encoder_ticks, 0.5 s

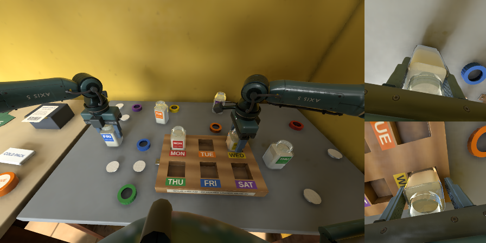R joints 97 58 -101 115 -89 85 -24, 412 -249 64, 0 -1 -100, 99 -17 0, 70. L joints 101 40 -110 88 -81 77 -143, 517 216 53, 0 0 -100, -15 -99 -1, 54. Torso joints 288. Base. Head -8 41. Camera 114 -11 444, 75 -10 -66, -13 -99 0
3153,2712,904,3354,1037,3016,1772,70,3198,2498,795,3049,1124,2929,425,54,288,0,0,2048,1961,2516

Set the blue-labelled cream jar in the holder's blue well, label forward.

3234,2849,958,3346,1111,3134,1633,60,3264,2477,824,3232,1147,2961,624,44,288,0,0,2048,1961,2516
